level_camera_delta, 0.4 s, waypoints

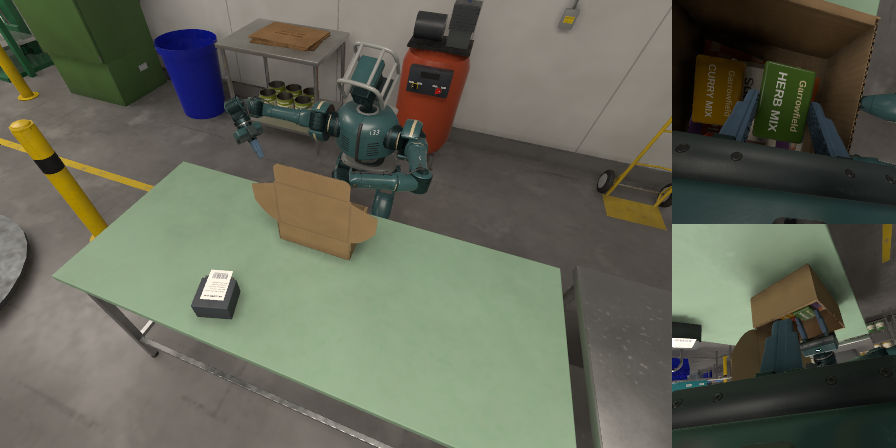R -289 815 1122, 46 76 -46, 71 0 70, 0. L -61 948 956, -45 88 18, 36 0 93, 54. Base. Camera 1857, 2 74 68, 100 -2 0

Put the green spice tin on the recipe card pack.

R500500500500500500501 L500508496500500500491 B500500500
